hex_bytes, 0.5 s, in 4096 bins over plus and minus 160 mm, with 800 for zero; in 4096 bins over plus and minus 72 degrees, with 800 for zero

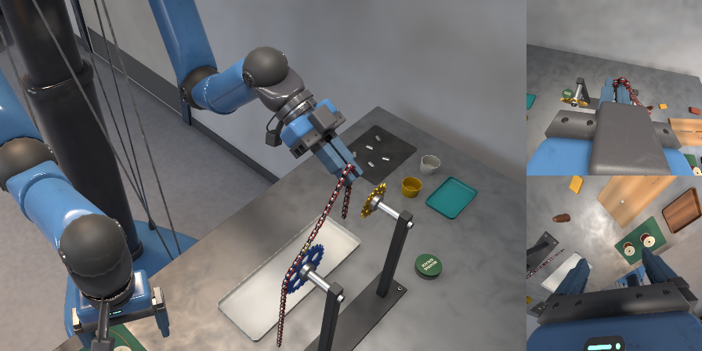R -202 737 369, 1 100 -2, -96 1 -28, 94. L 141 620 590, 62 49 -61, -70 0 -71, 8. Camera 1032, 0 73 69, 100 0 0

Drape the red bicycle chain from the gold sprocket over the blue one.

80080080080080080000056267D97A800800800EA8
